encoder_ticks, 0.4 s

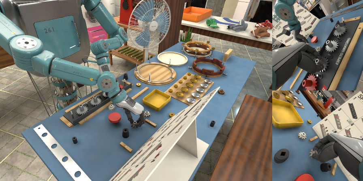R joints 72 1 -92 40 57 -38 34, 638 -18 24, 0 0 -100, 94 34 0, 7, tips 15 36 124, 25 58 125, 7 59 125. L joints 33 26 -62 116 10 -76 44, 403 41 40, 2 0 -100, -91 41 -2, 17, tips 15 -31 124, 24 -63 125, 7 -63 125. Torso joints 356. Base. Camera 948 -388 560, -51 62 -60, 77 64 1
2872,2062,996,2499,2691,1620,2436,7,15,36,124,25,58,125,7,59,125,2421,2342,1337,3367,2165,1180,2553,17,15,-31,124,24,-63,125,7,-63,125,356,0,0,2048

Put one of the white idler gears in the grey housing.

2871,2061,996,2499,2691,1620,2435,0,17,50,119,23,51,122,6,51,122,2450,2347,1364,3417,2208,1118,2542,21,15,-29,124,24,-65,125,7,-65,125,356,0,0,2048
